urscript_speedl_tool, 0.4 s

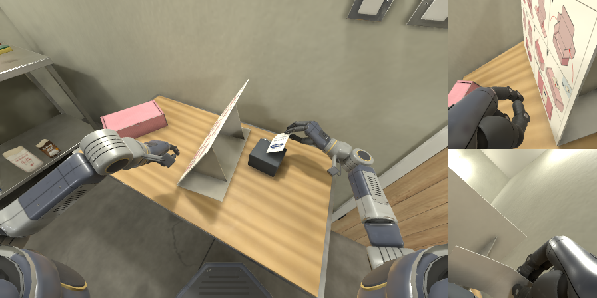R 256 457 479, -66 51 55, -37 -86 35, 0, tips 15 43 123, 21 53 126, 4 54 126, -13 48 122, -27 50 110. L -188 452 315, 0 100 0, -18 0 -98, 0, tips 33 -78 94, 28 -110 121, 5 -40 64, -10 -38 59, -22 -37 55. Base. Head 0 49. Camera 1366, 0 75 66, 100 0 0

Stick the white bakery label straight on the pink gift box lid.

speedl(in_tool([0.006, 0.008, -0.063, 0.17, -0.54, 0.45]), a=5) # right
rq_move(254) # right
set_thumb([0.000, 0.000, 0.000]) # right
set_index([0.000, 0.000, 0.000]) # right
set_middle([0.000, 0.000, 0.000]) # right
set_ring([0.000, 0.000, 0.000]) # right
set_little([0.000, 0.000, 0.000]) # right
speedl(in_tool([0.000, 0.000, 0.000, 0.00, 0.00, 0.00]), a=5) # left
rq_move(255) # left
set_thumb([0.000, 0.000, 0.000]) # left
set_index([0.000, 0.000, 0.000]) # left
set_middle([0.000, 0.000, 0.000]) # left
set_ring([0.000, 0.000, 0.000]) # left
set_little([0.000, 0.000, 0.000]) # left
set_base([0.000, 0.000, 0.000])
set_head([0.00, 0.00])
